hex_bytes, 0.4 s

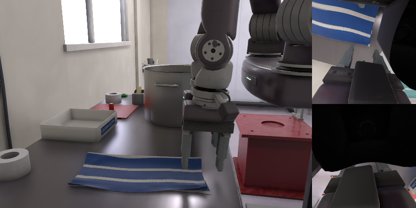R 109 247 587, -4 100 -5, -100 -4 -4, 60. L 93 245 472, -7 100 -2, 100 7 -4, 60. Base. Camera 315, 0 25 97, 100 1 0

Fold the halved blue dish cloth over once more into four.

8048077FB8407B29125C97FD8268057FD81383E5D1800800800
